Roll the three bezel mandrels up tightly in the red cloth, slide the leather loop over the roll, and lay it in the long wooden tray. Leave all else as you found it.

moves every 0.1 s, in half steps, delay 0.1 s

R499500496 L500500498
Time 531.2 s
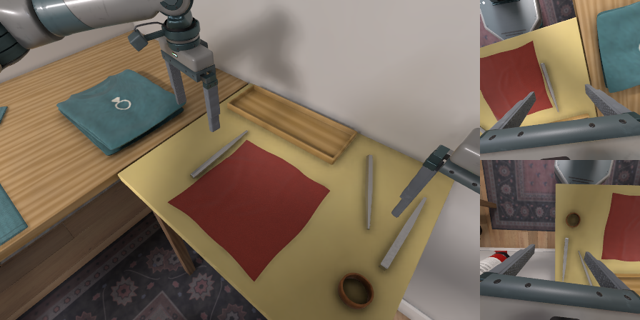C549 R572596293500600500434500575128e574540208 L470603378500600500434500575128e386548367

B502503501
B506511502
L500502498 B512523503
R497504505 B517535505
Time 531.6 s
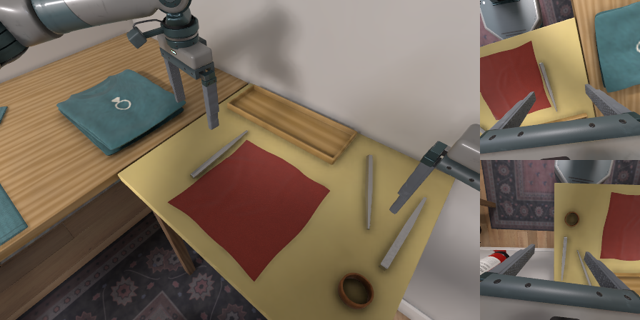C549 R571596295500600500434499575128e573540210 L469602380500600500434500575128e385548369

B522544507
B526551508
B528556509
B529559509
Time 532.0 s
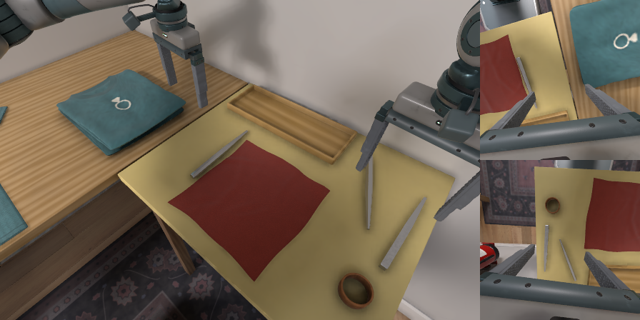C549 R563596320500600500432500573128e568541232 L460603403500600500432500573128e378548387

B529558509
B527555509
B525550509
B521543507
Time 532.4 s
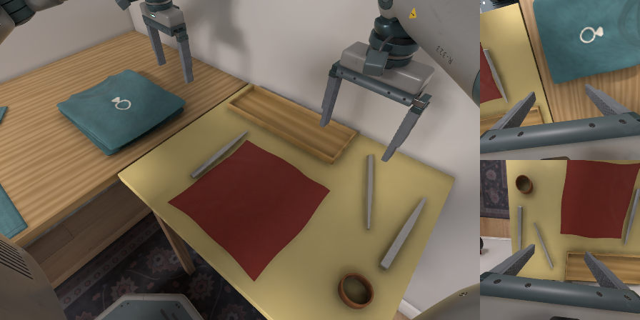C549 R552596354500600499430500571128e558540269 L446603433500600499430500571128e362548418

B517534505
B511523504
B506511502
hold
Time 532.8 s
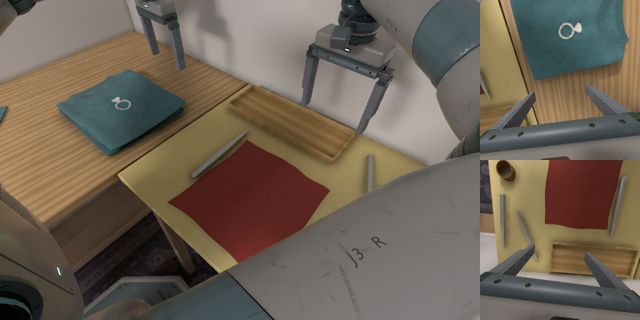C549 R547596367500600499429500570128e554540281 L440603445500600499429501570128e357548429

hold
hold
hold
hold
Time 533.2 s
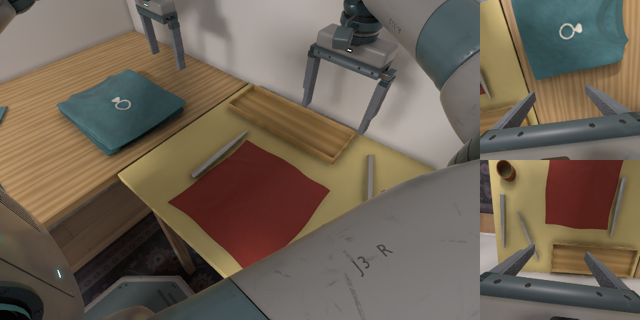C549 R547596366500600500429500571128e555540281 L440603444500600500429500571128e357548428

hold
hold
hold
R510508480500500500492 L511504475500500500493
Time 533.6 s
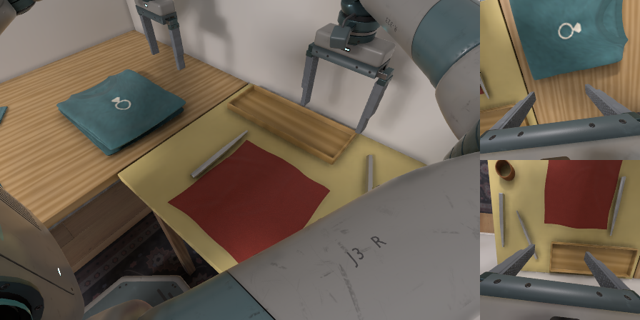C549 R547596366500600500429500571128e554540282 L440603444500600500429500570128e357548428

R521516463500500500479 L523512452500498500480
R536526439 L541518422
R547532423500500500486 L553522401500498500485
R553538411 L562524385500498500500
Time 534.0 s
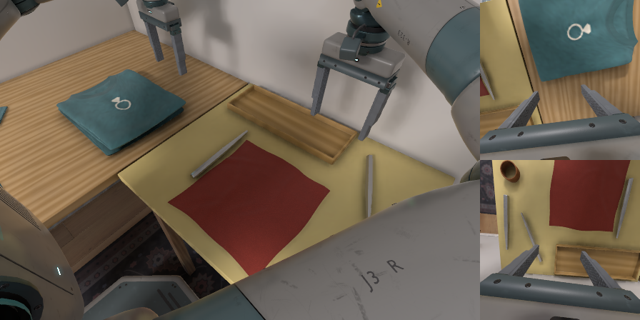C549 R551599360500600500429500571094e557542277 L445605436500600500428500570094e359549429

R556540406500498500485 L562528377500496500486e568498504
R558542404 L564530374
R559542404500498500485 L564530374500496500486
R559540402e517520406 L564528374
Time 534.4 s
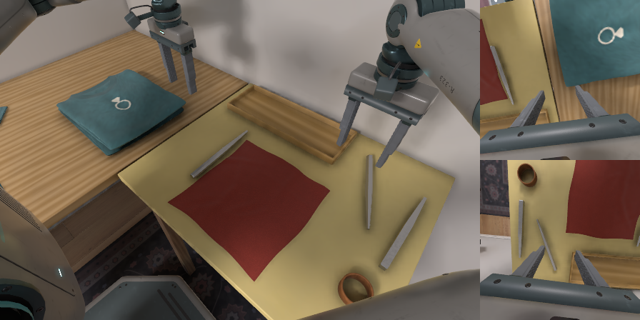C549 R562607342500600500428500570063e563548257 L457610412500600500427499568065e374549430

R559542402500500500485e512516412 L564530374500498500485
R557542402e508512412 L564528376500498498500
R556540406500500500489e504516413 L562530377498496498488
R553536411 L561526383
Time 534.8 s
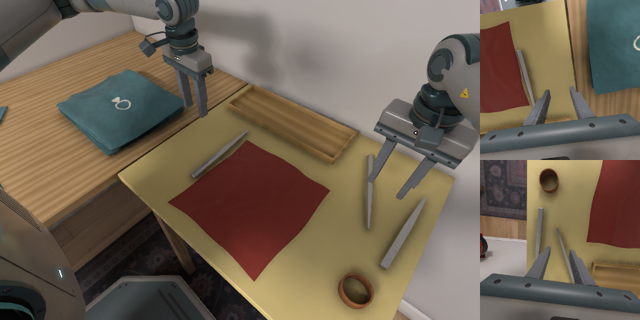C549 R573614325500600500428500570037e565551240 L469615391500600501426499567038e393551428

R547536421500500500494 L554528388498498500493
R537536435 L546530409500498500500
R529538451 L536532427
R518542470 L523540452
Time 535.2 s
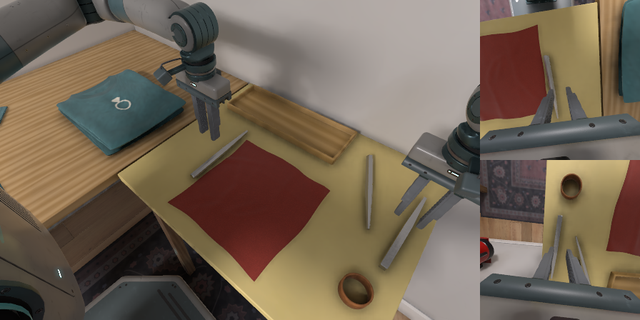C549 R580619314499600500428499570031e565554231 L477619375499600501425499566031e406552424

R508544482 L512546471
R502532491 L504536489
L499520496
hold
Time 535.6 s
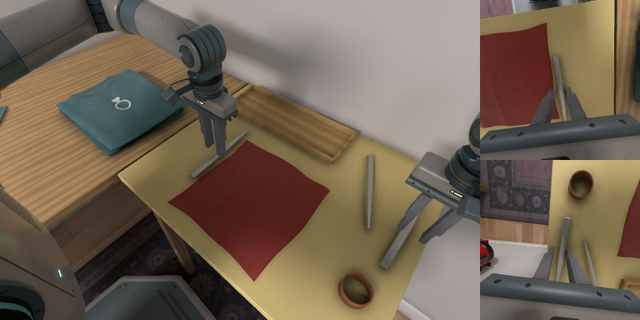C549 R582626311499600500428500570031e564557227 L480626370499600500425499566031e413557422

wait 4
R496500501 L496502501
hold
hold
R496500501
hold
hold
R496518503 L496518501500500500497
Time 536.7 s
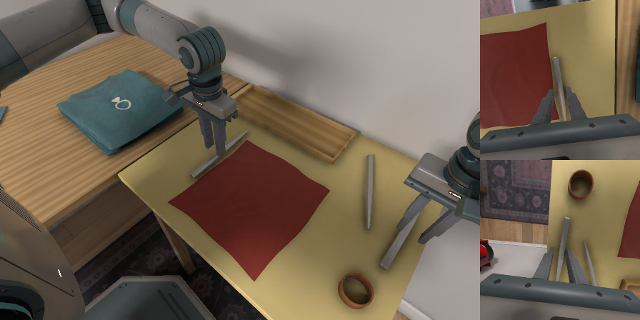C549 R582626311500600500428500570031e564557227 L479626370500600500425500566031e413557422

R495532505 L498534500
R495544505 L498544502
R496540503 L500540502
L498528500
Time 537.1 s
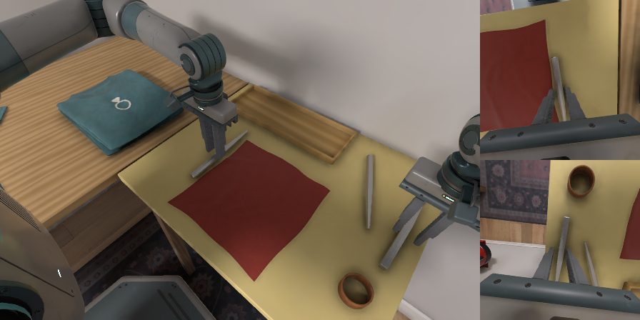C549 R581630311500600500428500570031e565559228 L479630370499600500425499566028e413560422

R498512498
hold
R498502500500500500469 L496502501500500498472
R498500500
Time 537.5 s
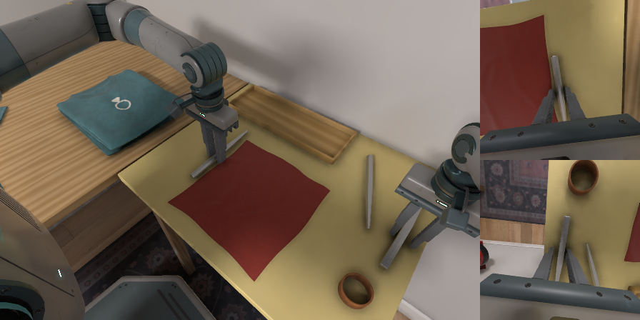C549 R581634311500600500428500570031e565560228 L479634370500600500425499566028e413562422

L498500500
hold
R496498501 L498498500
R496482501 L498484500
R496464501 L498466498
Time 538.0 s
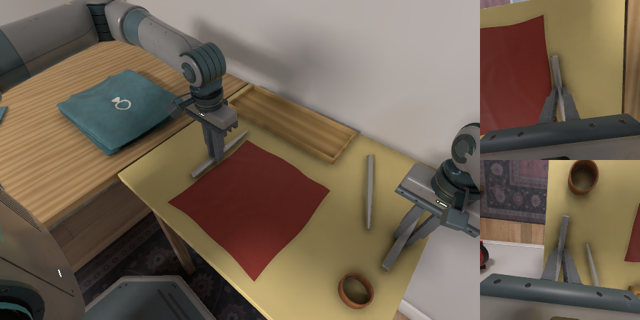C549 R581634311500600500428500570014e565561228 L479634371500600500425500566015e412562422

R498446500 L498448498e502456502
R498440498 L496440499
R498456498 L498456498
R498476498
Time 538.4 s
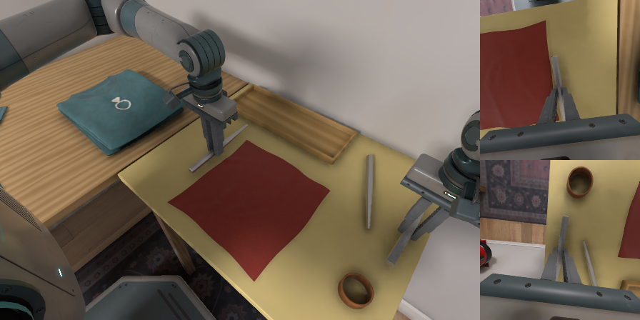C549 R581627312499600500428499570014e565558228 L479627370500600500425500566015e412557422

L498496500
hold
hold
L505498487500522500500
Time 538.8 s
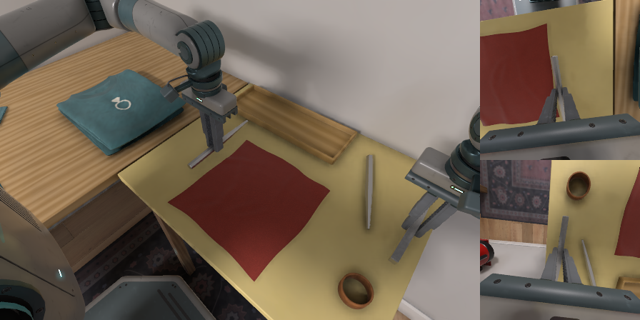C549 R581624312499600500428499570014e565556228 L480624371500600500425500566015e412555422

L513498473500546500500
L522498459500570500500
L528500449500584500500
L529500445500592500500
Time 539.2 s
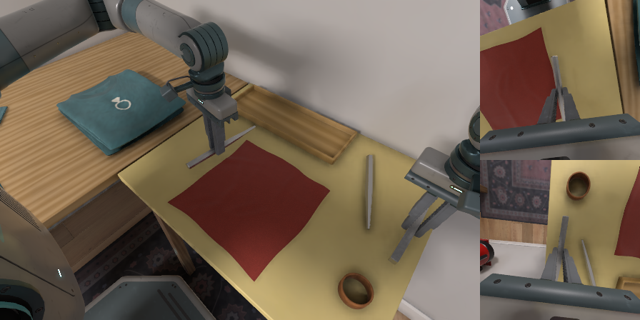C549 R581624311499600500428500570014e565556228 L482624367500600500441500581015e416555421

L531500442500596500500
L531498442500598500500
L531498442500598498500e560492463
Re501494504 L531500442500598498500e556490464
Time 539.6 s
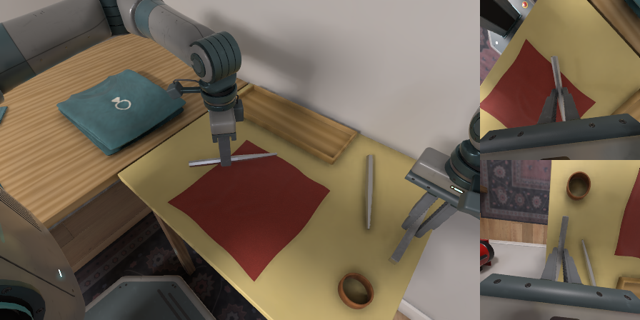C549 R581624311499600500428500570014e565556228 L487624357499600500494500600015e426556416

L531500442500598498500
L532500446500596500500
L528502449500590500500
L524508456500576500500
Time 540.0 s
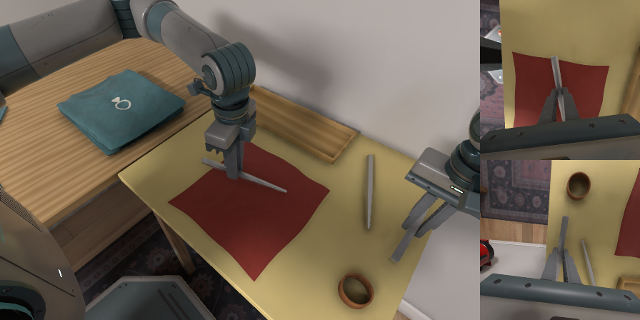C549 R581624311499600500428500570014e565556228 L493624347500600500551500586015e436556409

L517518466500560498500
L510532478500538498500
L504542489500520498500
L499542496
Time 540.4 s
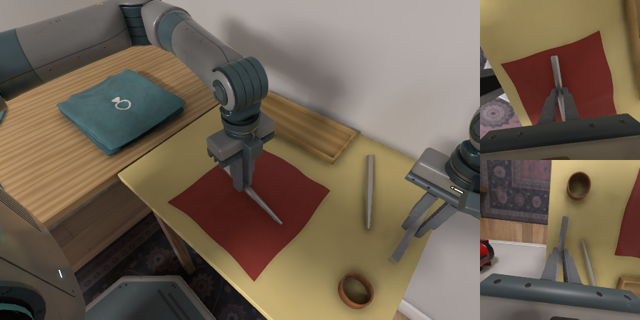C549 R581624311499600500428500570014e565556228 L497627341500600500580500560015e442558405

L498538498500502500510
L498524500500500500508
L498512500
hold
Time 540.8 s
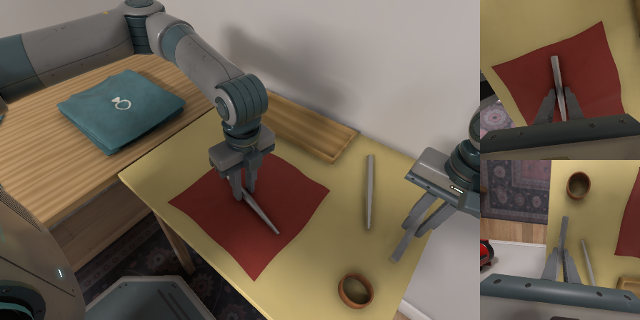C549 R581624311499600500428500570014e565556228 L498633340500600500582500557024e442562404

L496498501
L496472501
L496446503500494500500
L494438511500480500500
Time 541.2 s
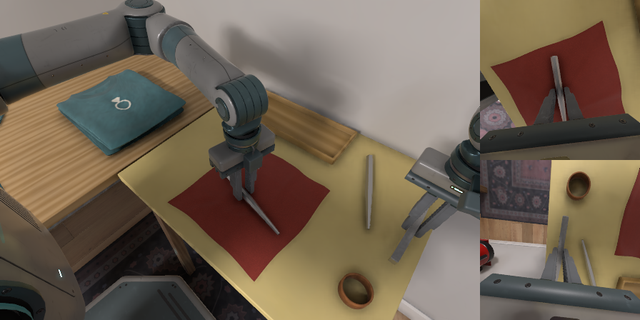C549 R581624311499600500428500570014e565556228 L498632340500600500582500557023e442562404

L492448522500460502500e489454508
L487466535501436504500
L488478548501416504500
L485486554501404504500
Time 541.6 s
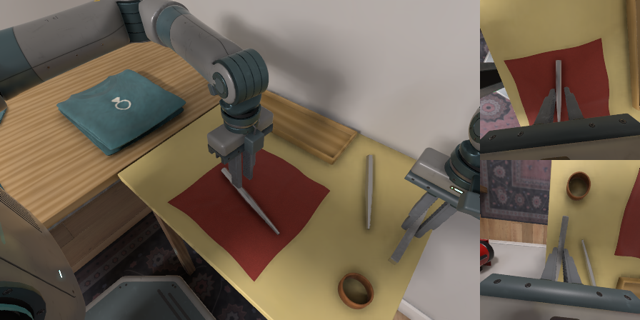C549 R581624311499600500428499570014e565556228 L497622344498600500564501577023e439554407

R493498504500504498500 L483492557501398504500
R470498512500518498500 L483494557501396506500
R440498525500538500500 L483496557501396506500
R408498540500558500500e502492530 L483496557501396506500
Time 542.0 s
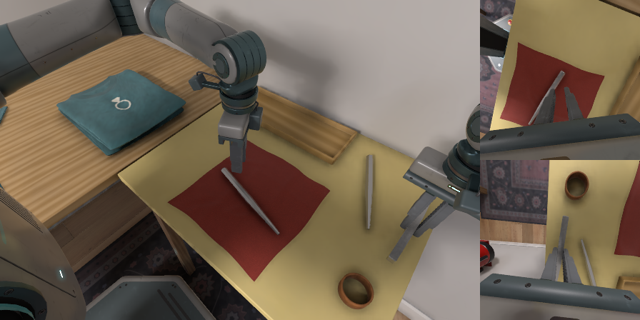C549 R579624313500600500433500574014e565556229 L494621354496600499508501600023e432553412

R386498551500572500500e503494544 L484496559501396504500
R375498555500580500500e502494559 L483496557501396504500
R369498556500584502500e501496565 L485496556498396502503
R369498556500584502500e499494574 L487494554496396503500
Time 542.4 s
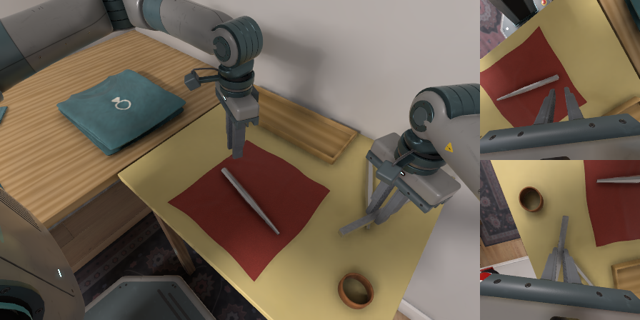C549 R563624320501600500464500593014e565556235 L492620363495600496455501589023e427552415

R369498556500586502500e497496582 L487494554496396501500
R369498556500586502500e493496591 L487494554496396501500
R369498558500586502500e488494599 L487494554496396501500
R369498558502584500500 L489496553496394501500e449490521
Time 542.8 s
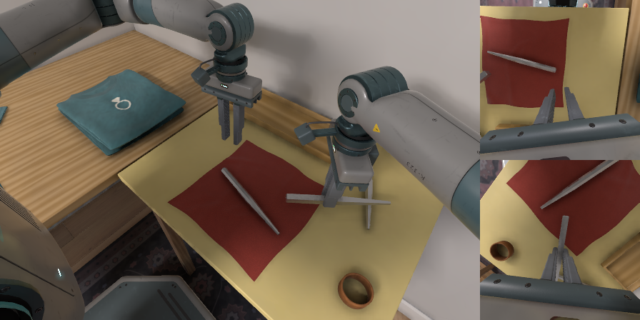C549 R538623331500600500521500598014e564555253 L490618374498600491407501538026e416552421

R371498556500584500500 L489496553494396501500
R376498553500580500500 L489494553496398499500
R387500548500574502500 L488496551496404499500
R410508537502560502500 L491496543496418501500
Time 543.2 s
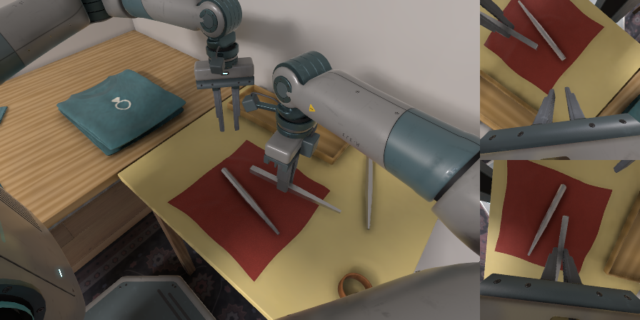C549 R518623340500600500560500580014e561554267 L489618382503599488401501484026e408551424

R436516528502544502500 L494496532496436501500
R464532514502526502500 L497498517498462500500
R483544506500512500500 L499500506500482500500
R496546499
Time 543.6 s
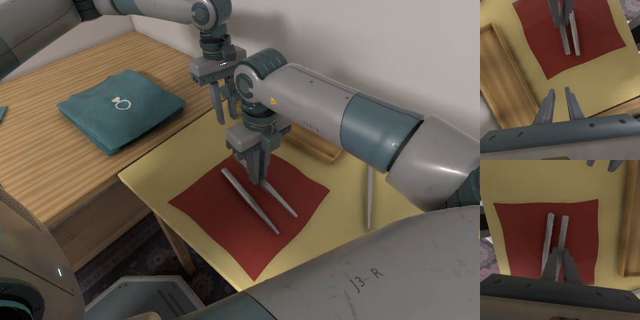C549 R505627346500600500582500558014e557558278 L487617389508599488417500444026e402551426

R498540498500500500510
R500524498502500500507
hold
R500506498500500500500
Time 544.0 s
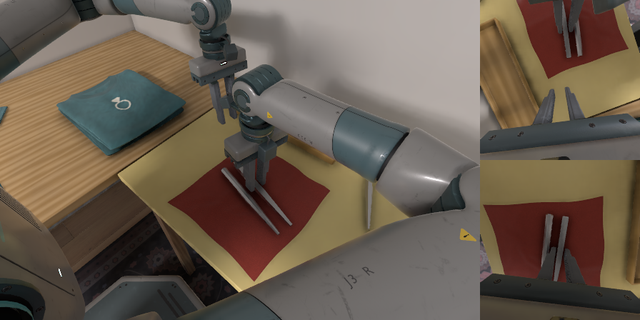C549 R505633346500600500582500557021e557561279 L487617389508599489418500443026e402551426

R500500498
R500484500
R498464498
R495458497
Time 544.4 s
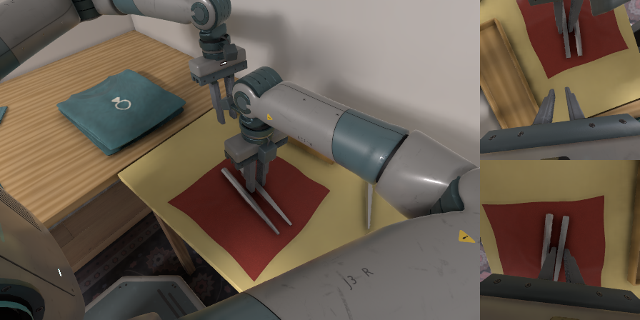C549 R505632346500600500582500557021e557560279 L487617389508599489418500443026e402551426

R490464492
R483474485
R478482482500500500540
R481492486500500500540
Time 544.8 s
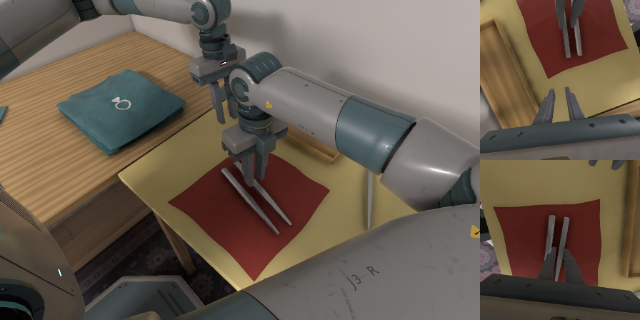C549 R504626345500600500582500557021e557557279 L487617389508599489418500443026e402551426

R488504492500500500540
R495520497e500502502
R498536498
R500544498
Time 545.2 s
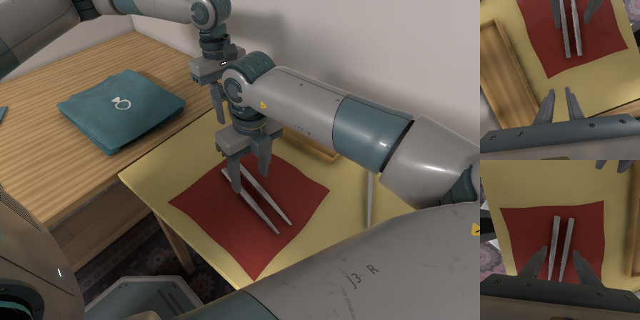C549 R501626343500600500582500557066e557557279 L487617389508599489418500443026e402551426

R499544496500500500463
R500528498
hold
R497512496
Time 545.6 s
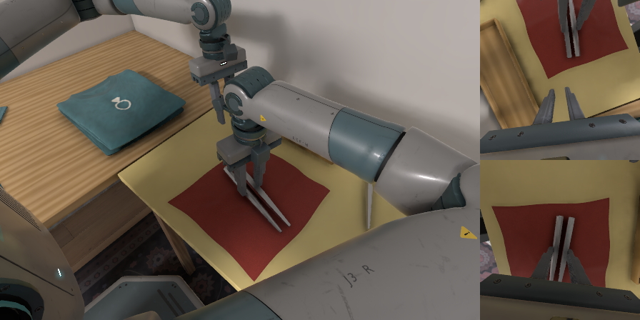C549 R501632343500600500582500557029e557560279 L487617389508599489418500443026e402551426

hold
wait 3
L502500498
hold
hold
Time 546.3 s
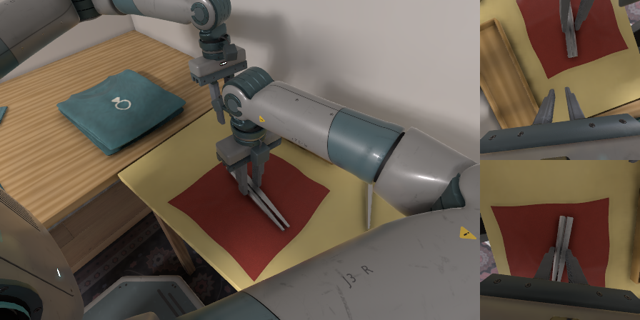C549 R501632343501600501582499557029e557560279 L488617389508599489418500443026e403551426

hold
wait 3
R497512496498500502512
hold
L500502498
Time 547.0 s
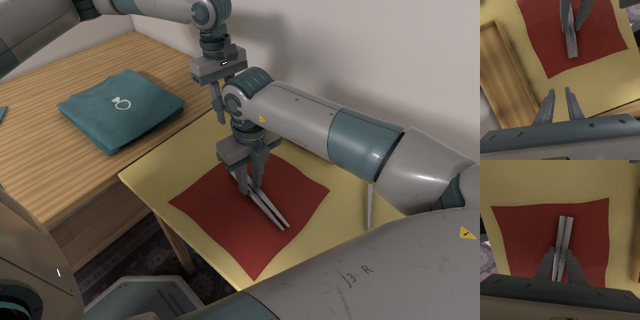C549 R501632343500600501582499557037e557560279 L488617389508599489418500443026e403551426

L500502498
R500508498
R500484498498504500500
R504456497498508500500
R512442498500512502497
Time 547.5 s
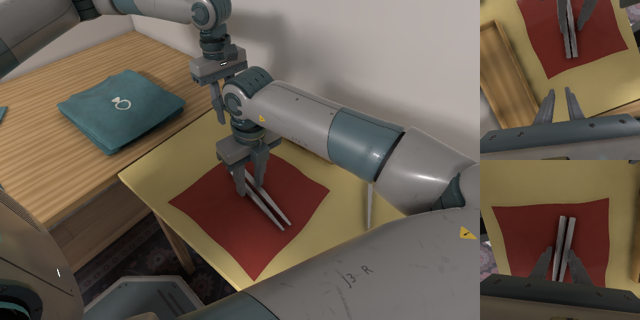C549 R501630343500600500583500556041e557559279 L488617389508599489418500443026e403551426

R524442499500514502500
R542460497500520500500
R562476501500524500500
R588490502500532500500
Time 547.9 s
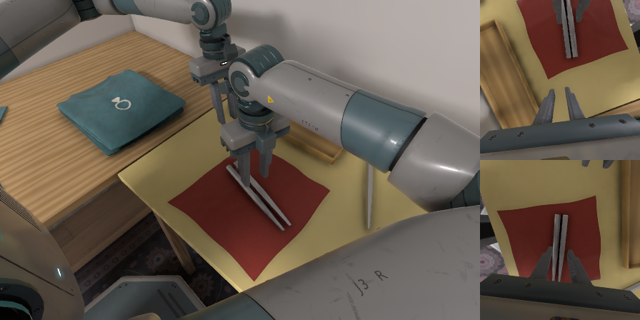C549 R506621343500600500588500548038e558554275 L488617389508599489418500443026e403551426

R607498502500538500497
R625500502500544500500e516492448
R633500503500548498500
R637500502500548498500
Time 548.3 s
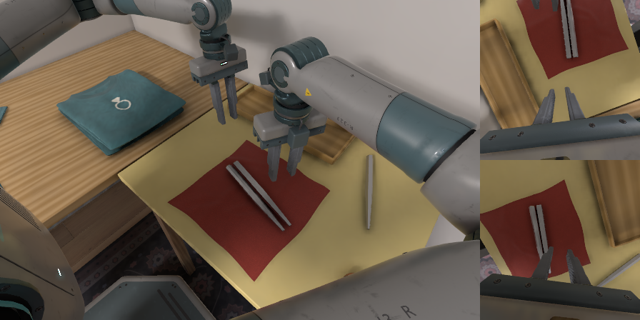C549 R522620344499600500595501530035e561554268 L488617389508599489418500443026e403551426

R637500502500550498497
R640500503502550498500
R638500504502548498500
R631500503502546498500
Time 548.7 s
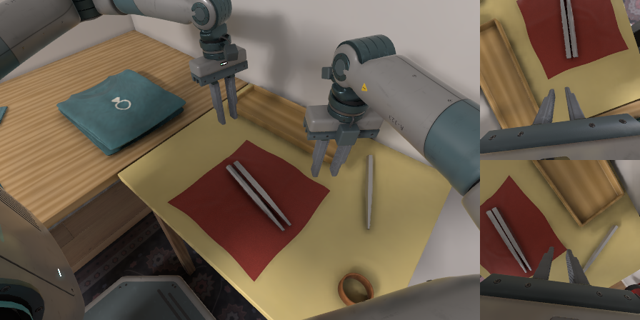C549 R547620345499600500600501500032e562553261 L488617389508599489418500443026e402551426

R619502504500542498500
R597508502500536498500
R574516503502526498497
R547530502502518498500
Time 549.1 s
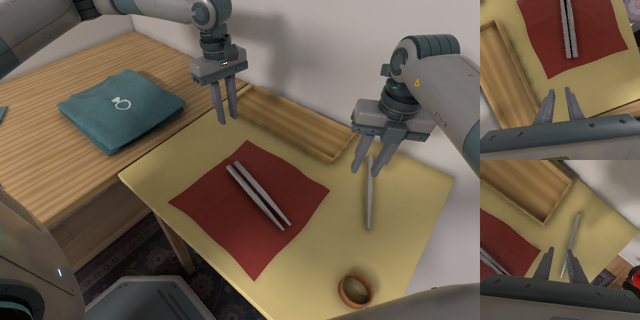C549 R568620345499600500597501474032e563554260 L488617389508599489418500443026e402551426

R529538502
R512532499
hold
hold
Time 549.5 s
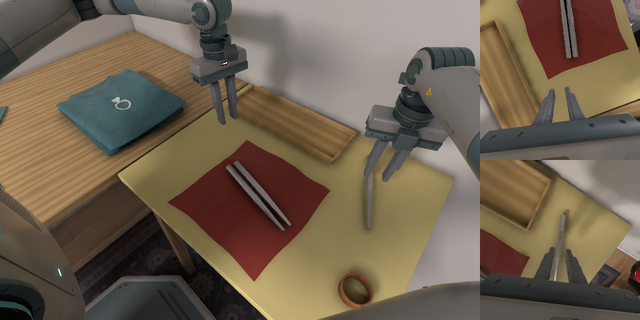C549 R575626346499600500594501466029e563557261 L488617389508599489418500443026e402551426

hold
hold
R498500500
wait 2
R496516501 L506506472502500502505
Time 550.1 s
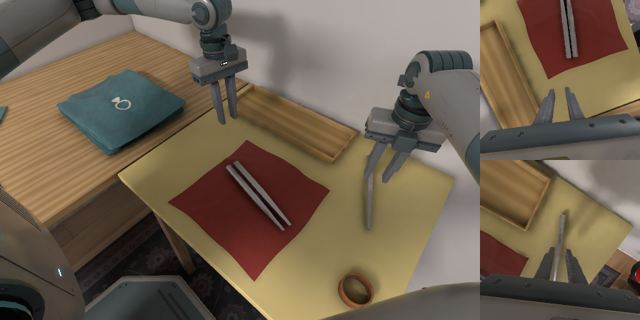C549 R575626346500600500594500467029e563557261 L488617389508599489418500443026e403551426

R495532503500498500500 L515510444505500503515e548488484
R495544503 L524516411507500505500
R498542502500498500471 L531518393507500505509
R498528500 L532520381507500505500
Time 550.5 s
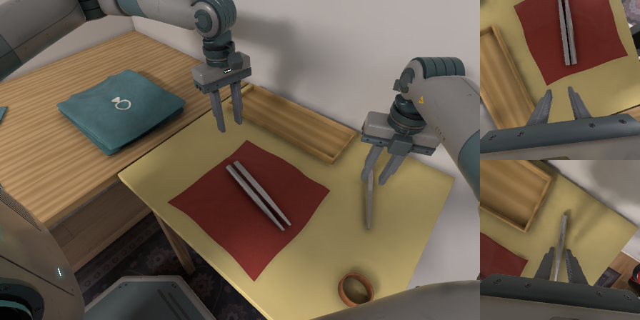C549 R575630346500600500594500467029e562559262 L490618381506599491418500443041e409550423

L532520381509500504509
L528520400507500505500
L524518419505500505500
L519512435503500504500e561476459
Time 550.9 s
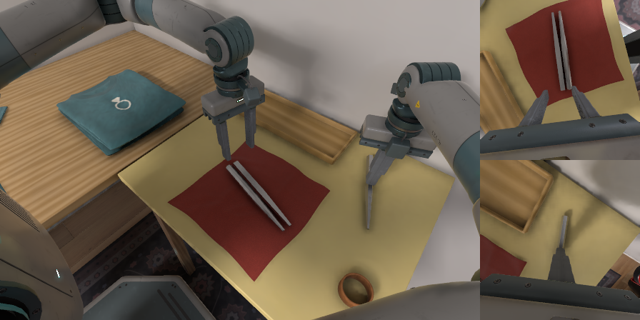C549 R575632347500600500595500468000e562560262 L496621361503600496418500443059e426549415

L517510437502502502505e556406447
L518510439504502501500e560344424
L517512443504500501500e561328403
R500506498 L515518454504498501500e552368407
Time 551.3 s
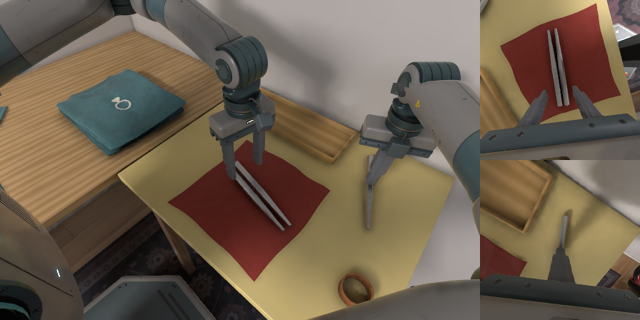C549 R575632347500600500595500468000e562560262 L499623350501600498417500444064e437537406

R500488498 L509528467502498502500e541418424
R500468498 L504540481e532460446
R498448498 L500548492e525482464
R496450499 L497540496e516494480
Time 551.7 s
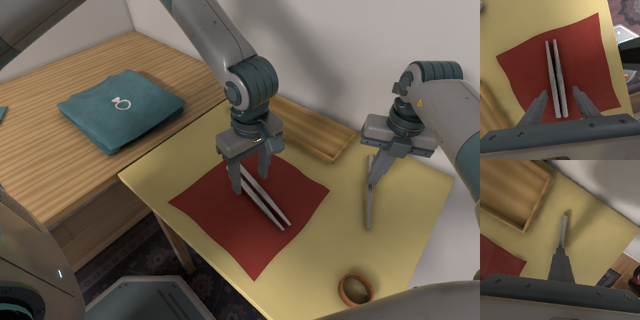C549 R575630347499600500595501468000e562559262 L502628343500600501418500443064e446519392

L496524499e508498490
R496490501
L498504500500500500464
hold
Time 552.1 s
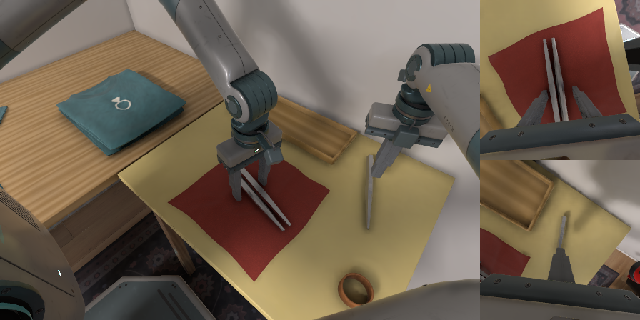C549 R575624346500600500595500468000e562556262 L501633343500600500418500443064e448519388

hold
hold
hold
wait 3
L498500498500500500511
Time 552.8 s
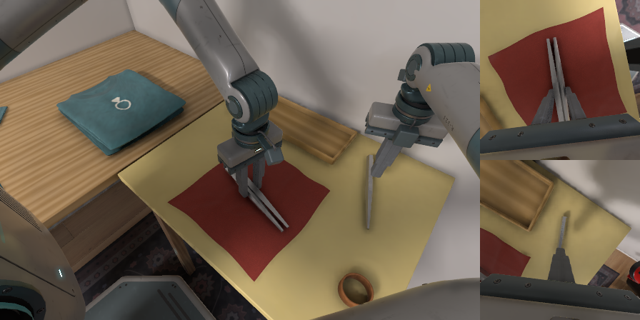C549 R575624347500600500595500468000e562556262 L502633343500600500418500443030e449519388

hold
hold
L498488500
L496472501
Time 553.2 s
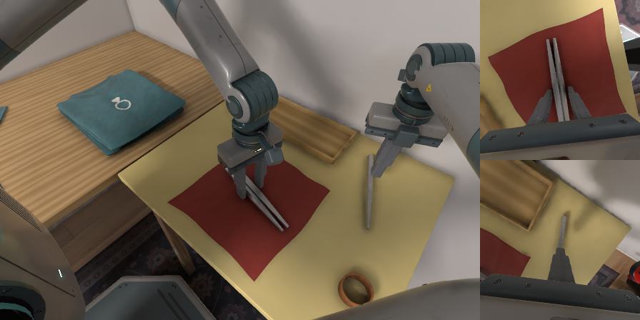C549 R575624346500600500595500468000e562556262 L502632342500600500418500443041e449518388

L496456501
L496452499
L498464498
L498480500
